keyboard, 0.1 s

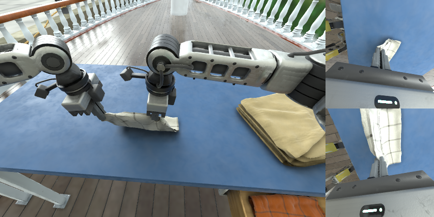R -24 325 293, -13 98 12, 5 -11 99, 2. L -193 327 298, 14 98 11, 3 -12 99, 3. Base. Head 2 45. Camera 1267, 0 71 71, 100 0 0

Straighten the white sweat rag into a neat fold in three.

R> d5 r13 w7 i1 x2 L> d4 r12 w7 i1 z3
